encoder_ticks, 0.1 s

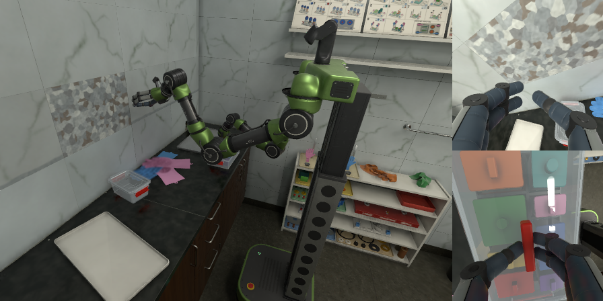R joints 17 9 106 8 -82 166, 533 -345 87, -11 -1 -99, -99 2 11, 7, tips 0 -12 144, 12 12 146, -12 12 146. L joints 0 52 102 19 -108 64, 780 233 529, 87 29 -40, 0 -81 -58, 12, tips 0 15 145, 12 -14 147, -12 -14 146. Torso joints 687. Base. Camera 75 1114 866, 26 -85 -46, -95 -32 6
2239,2155,3253,2144,1110,3931,7,0,-12,144,12,12,146,-12,12,146,2054,2640,3208,2264,815,2774,12,0,15,145,12,-14,147,-12,-14,146,687,0,0,2048

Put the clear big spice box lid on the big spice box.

2238,2155,3254,2144,1102,3933,0,0,-11,144,12,11,146,-12,11,146,2053,2643,3221,2290,791,2757,16,0,18,145,12,-17,147,-12,-17,146,686,0,0,2048
